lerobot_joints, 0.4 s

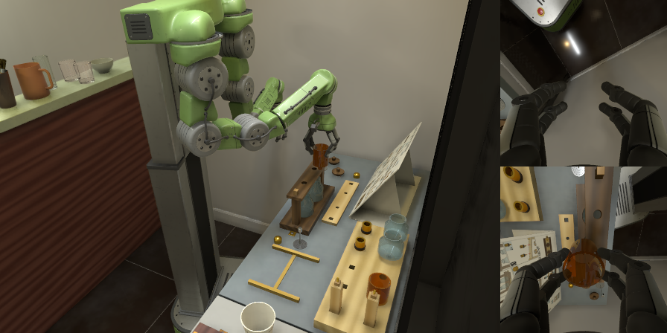R joints -43 -11 74 50 117 151 -2, 396 95 228, 0 -1 -100, -96 30 0, 39, tips 19 -27 146, 18 28 146, -18 28 146, -18 -28 146. L joints 75 -4 9 102 129 135 7, 169 528 65, 0 0 -100, -68 74 0, 51, tips 19 34 146, 18 -34 146, -18 -34 146, -18 33 146. Torso joints 743. Base. Camera 410 -1109 878, -20 84 -51, 98 19 -6
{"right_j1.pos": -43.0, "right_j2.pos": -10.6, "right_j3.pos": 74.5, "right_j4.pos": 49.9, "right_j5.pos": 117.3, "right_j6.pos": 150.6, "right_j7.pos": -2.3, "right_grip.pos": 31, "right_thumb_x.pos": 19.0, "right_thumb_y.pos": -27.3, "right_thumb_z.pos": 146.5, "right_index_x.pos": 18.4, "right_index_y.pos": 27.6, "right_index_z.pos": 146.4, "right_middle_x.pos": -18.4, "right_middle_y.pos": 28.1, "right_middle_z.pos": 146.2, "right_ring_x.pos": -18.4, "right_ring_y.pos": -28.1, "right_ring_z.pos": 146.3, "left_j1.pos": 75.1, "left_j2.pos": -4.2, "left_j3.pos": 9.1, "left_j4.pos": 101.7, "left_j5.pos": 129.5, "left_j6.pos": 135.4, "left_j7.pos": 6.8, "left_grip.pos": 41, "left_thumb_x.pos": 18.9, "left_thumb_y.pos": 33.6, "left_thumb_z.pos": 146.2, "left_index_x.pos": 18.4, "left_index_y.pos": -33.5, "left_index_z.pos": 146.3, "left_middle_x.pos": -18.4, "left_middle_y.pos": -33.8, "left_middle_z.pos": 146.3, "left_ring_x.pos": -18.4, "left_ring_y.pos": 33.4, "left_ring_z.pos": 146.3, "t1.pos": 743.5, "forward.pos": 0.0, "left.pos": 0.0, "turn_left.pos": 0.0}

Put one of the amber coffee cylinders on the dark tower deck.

{"right_j1.pos": -48.6, "right_j2.pos": -7.1, "right_j3.pos": 72.4, "right_j4.pos": 47.5, "right_j5.pos": 120.0, "right_j6.pos": 147.9, "right_j7.pos": 5.7, "right_grip.pos": 19, "right_thumb_x.pos": 18.6, "right_thumb_y.pos": -11.5, "right_thumb_z.pos": 141.7, "right_index_x.pos": 18.4, "right_index_y.pos": 4.1, "right_index_z.pos": 138.7, "right_middle_x.pos": -18.4, "right_middle_y.pos": 5.2, "right_middle_z.pos": 139.2, "right_ring_x.pos": -18.4, "right_ring_y.pos": -4.3, "right_ring_z.pos": 138.7, "left_j1.pos": 75.0, "left_j2.pos": -4.3, "left_j3.pos": 9.3, "left_j4.pos": 101.8, "left_j5.pos": 129.2, "left_j6.pos": 135.7, "left_j7.pos": 6.6, "left_grip.pos": 41, "left_thumb_x.pos": 18.9, "left_thumb_y.pos": 33.3, "left_thumb_z.pos": 146.1, "left_index_x.pos": 18.4, "left_index_y.pos": -33.4, "left_index_z.pos": 146.4, "left_middle_x.pos": -18.4, "left_middle_y.pos": -33.8, "left_middle_z.pos": 146.4, "left_ring_x.pos": -18.4, "left_ring_y.pos": 33.6, "left_ring_z.pos": 146.4, "t1.pos": 742.4, "forward.pos": 0.1, "left.pos": 0.0, "turn_left.pos": 0.0}
